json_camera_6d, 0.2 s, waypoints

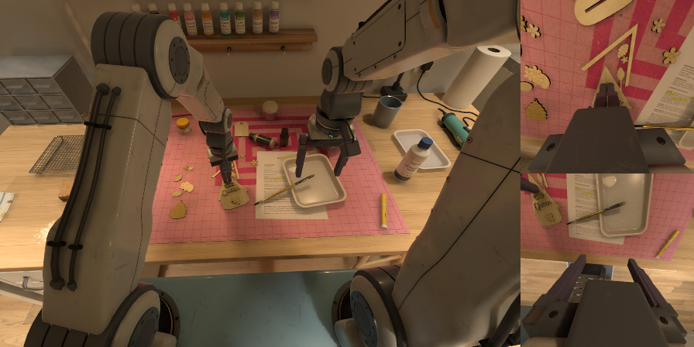R 135 -5 550, 0 63 78, 100 -3 3, 80. L -109 18 774, 0 63 78, 93 -29 23, 2. Camera 634, 0 -63 -78
{"right": {"position": [0.135, -0.005, 0.550], "rotation": [-0.043, -0.776, 0.629, 0.999, -0.034, 0.027], "gripper": 0.080}, "left": {"position": [-0.109, 0.018, 0.774], "rotation": [-0.373, -0.724, 0.581, 0.928, -0.290, 0.234], "gripper": 0.002}}

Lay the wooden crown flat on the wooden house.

{"right": {"position": [0.135, -0.005, 0.550], "rotation": [-0.043, -0.776, 0.629, 0.999, -0.034, 0.027], "gripper": 0.080}, "left": {"position": [-0.108, 0.020, 0.775], "rotation": [-0.371, -0.723, 0.583, 0.929, -0.293, 0.228], "gripper": 0.013}}
